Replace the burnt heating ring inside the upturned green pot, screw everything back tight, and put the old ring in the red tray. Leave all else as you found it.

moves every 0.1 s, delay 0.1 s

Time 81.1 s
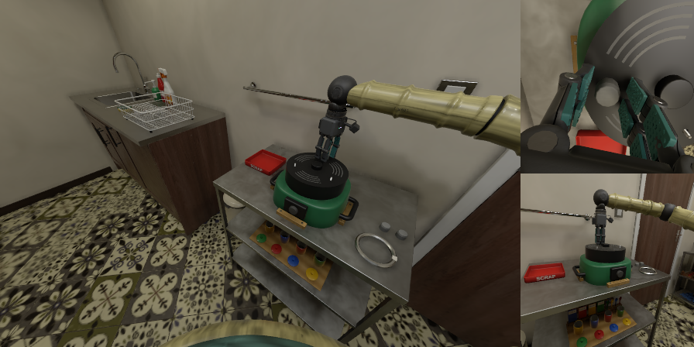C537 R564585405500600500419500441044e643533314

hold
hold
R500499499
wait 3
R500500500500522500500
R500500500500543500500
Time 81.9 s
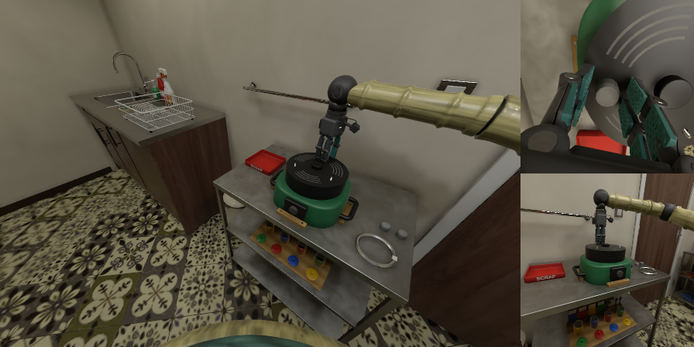C537 R564584404500600500417500444044e643533314

R499499500500551500500
R499499500500552500500
R499500500500552499500e497491498
R500500500500553500500
R500500500500552500500
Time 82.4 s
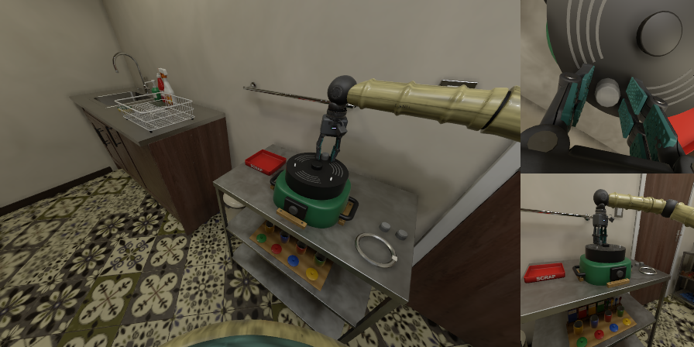C537 R564585405500600500407500536044e642527312

R500499500500553500500
R499499500500551500500
R499499500500552500500
R500500500500552499500
R500500500500552499500
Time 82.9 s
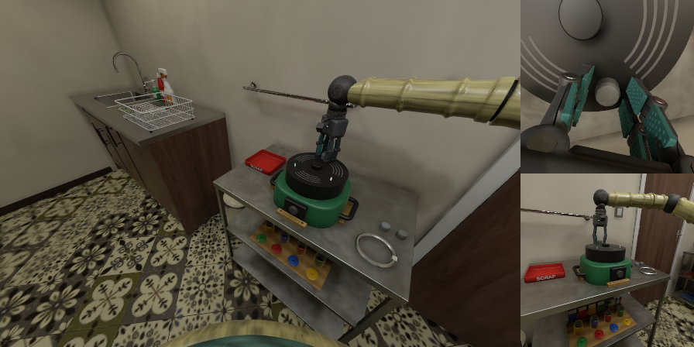C537 R564585405500600500479500598044e639520311

R499499500501552500500
R500499499501552500500
R500499499500552500500
R499500500500552500500
R499500500500553500500
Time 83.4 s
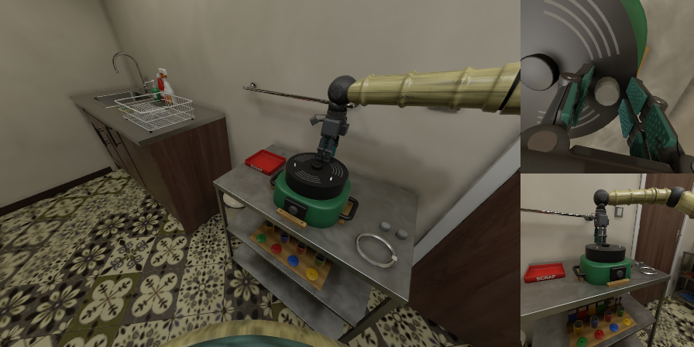C537 R564585405500600500570500572044e635512308

R500499500500555500500
R500499500500555500500
R499499500500555500500
R499500500500554499500
R500499500500555499500
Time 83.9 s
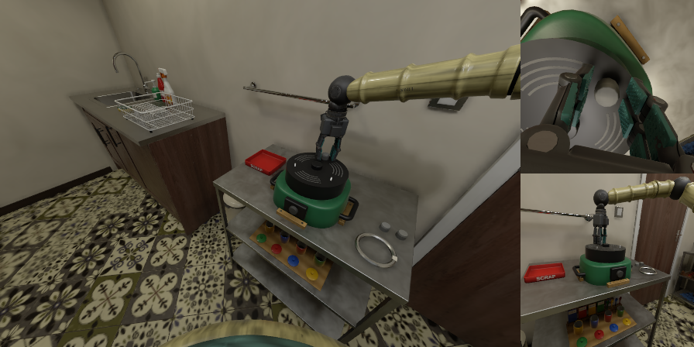C537 R564585405500600500597500477044e629502306

R500499500500555500500
R499500500500555500500
R499500500500555500500
R499499500500556499500
R500499499500557499500
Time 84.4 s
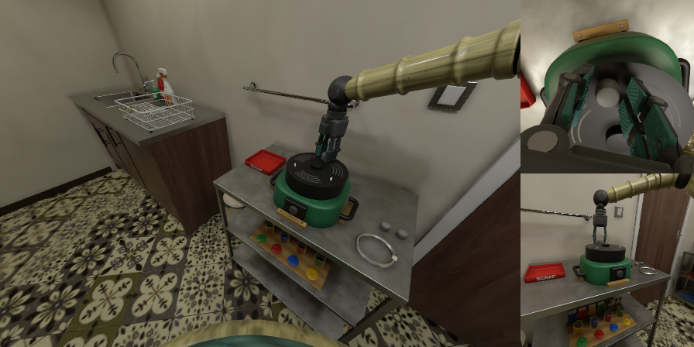C537 R564585405500600500529500404044e619490303

R500499500500557500500
R500499500500557500500
R500500500500556499500
R499499500500554499500
R499499500500548500500
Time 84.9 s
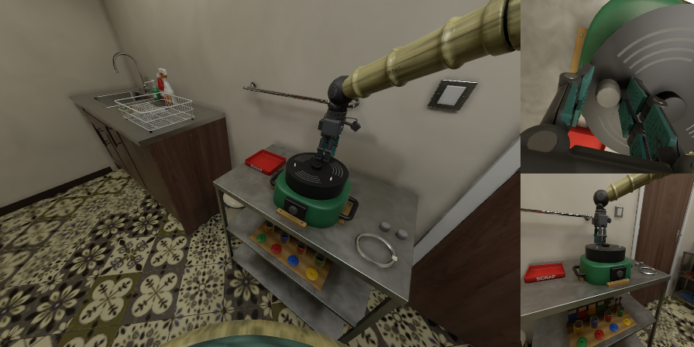C537 R564585405500600500430500429044e602478301

R500499500500531500500e474488497
hold
hold
hold
R500501500500500500500
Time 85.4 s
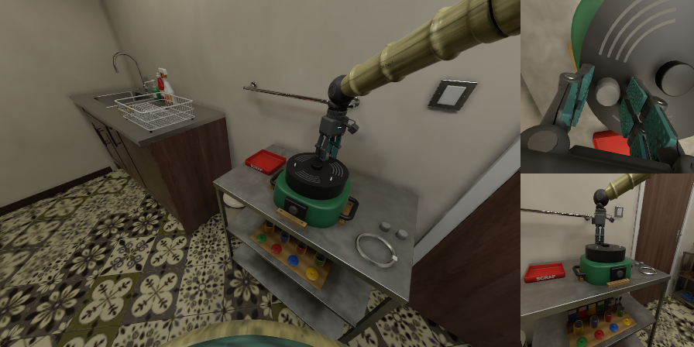C537 R564584405500600500409500459044e591473300

hold
R499500500500500500460
R500499500500500500460
R500499500500500500460
R500500500500500500470
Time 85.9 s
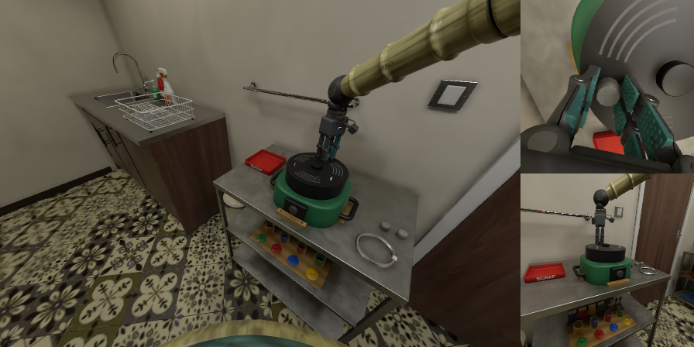C537 R564585405500600500409500459027e591473300

R500500500
hold
R500500500500489500500
R500500500500466500500
R500500500500449500500
R500500500500443500500
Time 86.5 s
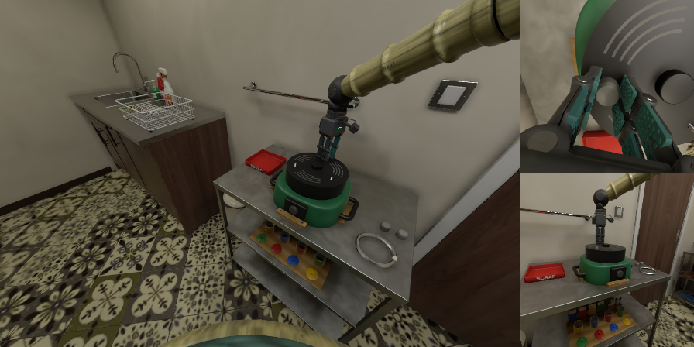C537 R564585405500600500420500440026e596475301

R500500500500442500500
R500500500500442501500
R500500500500443501500
R500500500500443501500
R500500500500443501500
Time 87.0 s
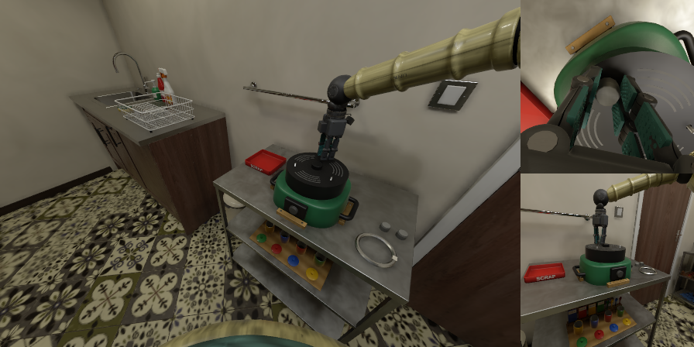C537 R564584405501600500515500401026e615487303

R500500500500444501500
R500500500500445501500
R500501500500446500500
R500501500500445500500
R500501500499446500500
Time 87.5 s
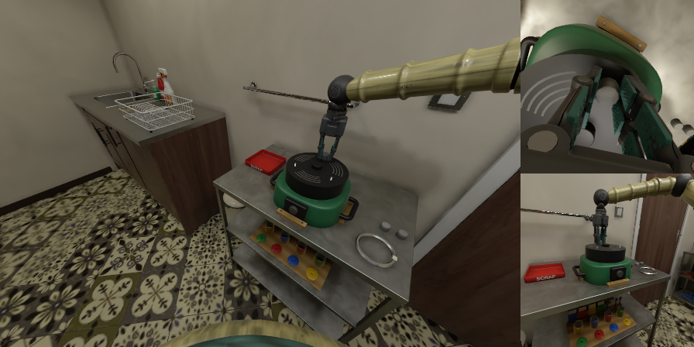C537 R564584405501600501593500464026e627500305

R500501501499446500500
R500501501499446500500
R500501500500445500500
R500501500500446500500
R499501500499447500500
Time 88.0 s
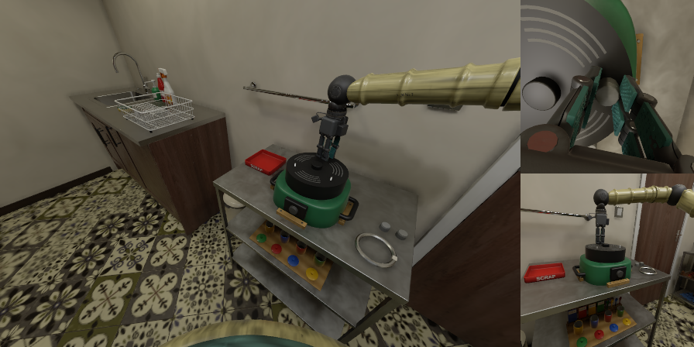C537 R564584405500600501579499561026e635510308

R499501500499447500500
R499501500500447500500
R499501500499448500500
R499501500499448500500
R499501500500447500500
